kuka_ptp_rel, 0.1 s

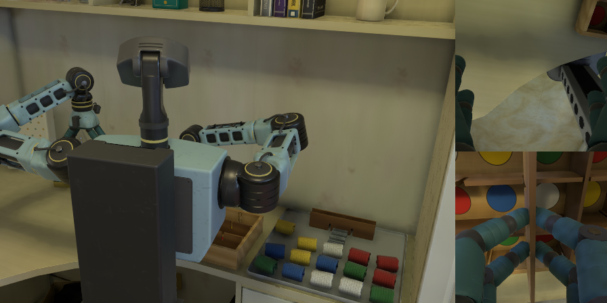R joints 100 12 -104 100 97 -71 4, 398 51 123, 2 11 -99, 15 98 11, 0, tips 19 -7 130, 19 7 131, -19 7 131, -19 -7 131. L joints 128 91 -97 130 -69 114 -46, 311 342 289, 0 0 -100, 0 -100 0, 112, tips 19 66 131, 19 -66 131, -19 -66 131, -19 66 131. Torso joints 658. Base. Camera -824 -389 808, 90 23 -37, 26 -97 3

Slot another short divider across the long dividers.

R: PTP_REL {A1 -0.20, A2 0.12, A3 -0.20, A4 0.33, A5 -0.50, A6 0.51, A7 0.28}
R: GRIP(0.1)
